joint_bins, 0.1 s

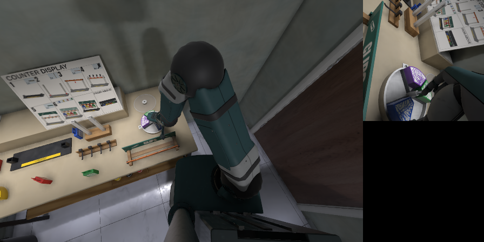R joints -46 33 133 -28 -27, 382 330 81, 28 -10 -96, 39 92 2, 36, tips 15 12 124, 15 82 126, 6 44 71. Torso joints 672. Base. Head 2 62. Camera 4 176 804, 47 2 -88, 4 -100 0

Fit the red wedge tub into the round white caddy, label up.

128 128 128 128 128 97 128 128 128 128 128 128 128 128 128 128 128 128 128 128 128
